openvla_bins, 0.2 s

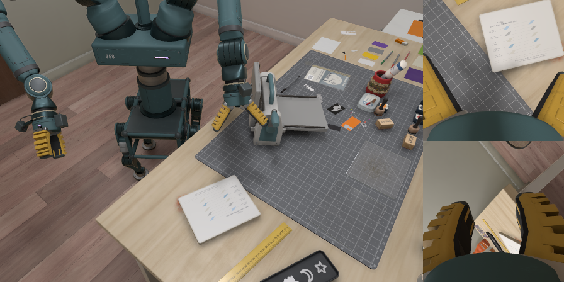R -460 37 845, 23 97 -5, 4 4 100, 44. L 77 -33 789, 11 98 17, -99 11 -1, 87. Camera 769, 0 -69 -73

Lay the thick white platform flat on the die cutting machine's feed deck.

131 139 114 102 122 118 124 114 162 117 134 123 130 254
